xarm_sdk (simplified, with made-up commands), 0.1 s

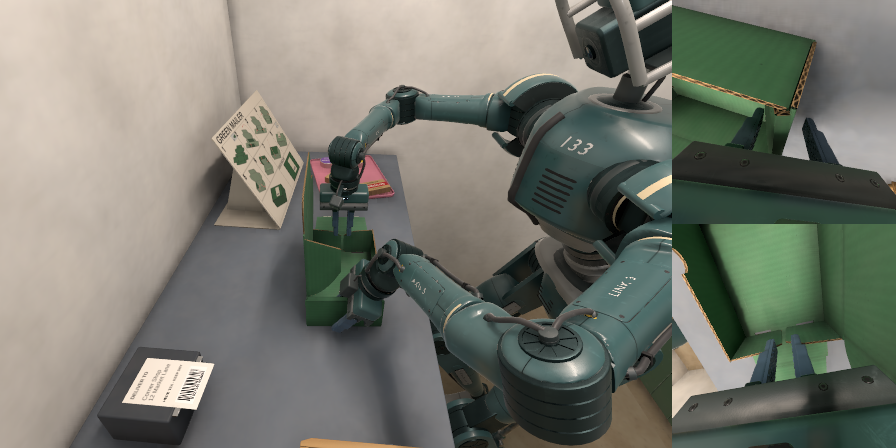R 475 -131 77, 1 0 -100, 100 0 1, 21. L 483 94 33, 47 -20 -86, 9 98 -18, 55. Base. Camera 505 595 615, -2 -81 -58, -100 1 2
right.set_servo_cartesian([474.6, -131.0, 77.3, 179.5, 0.3, 90.2])
right.set_gripper_position(162)
left.set_servo_cartesian([483.3, 94.1, 33.3, -168.2, 28.5, -179.8])
left.set_gripper_position(423)
base.move(0.0, 0.0, 0.0)

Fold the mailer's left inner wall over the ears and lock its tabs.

right.set_servo_cartesian([473.1, -132.2, 64.2, 180.4, 0.4, 90.4])
right.set_gripper_position(160)
left.set_servo_cartesian([487.2, 94.7, 30.6, -177.5, 29.8, -180.0])
left.set_gripper_position(187)
base.move(0.2, 0.0, 0.0)
